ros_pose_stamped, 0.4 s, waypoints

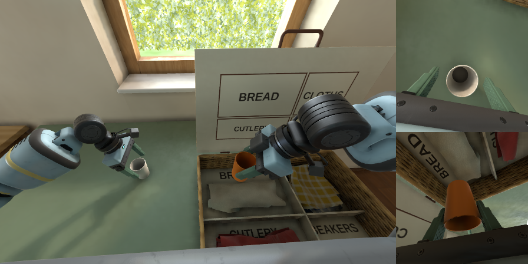R 372 -137 204, 16 45 -88, -95 32 -1, 56. L 467 214 80, 0 -34 -94, -100 -1 0, 88. Base. Head -3 46. Camera 186 -4 533, 70 -4 -72, -5 -100 0
right_pose: {position: {x: 0.3723, y: -0.1368, z: 0.2041}, orientation: {x: -0.568, y: 0.786, z: 0.139, w: 0.200}}
right_gripper: {position: 0.0561}
left_pose: {position: {x: 0.4675, y: 0.2137, z: 0.0799}, orientation: {x: 0.699, y: -0.694, z: 0.121, w: 0.122}}
left_gripper: {position: 0.0876}
base: {forward: 0.0000, left: 0.0000, turn_left: 0.000}
head: {pan: -0.051, tilt: 0.797}

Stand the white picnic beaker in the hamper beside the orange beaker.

right_pose: {position: {x: 0.3722, y: -0.1365, z: 0.2043}, orientation: {x: -0.568, y: 0.786, z: 0.139, w: 0.200}}
right_gripper: {position: 0.0535}
left_pose: {position: {x: 0.4678, y: 0.2161, z: 0.0802}, orientation: {x: 0.698, y: -0.715, z: 0.025, w: 0.025}}
head: {pan: -0.050, tilt: 0.795}
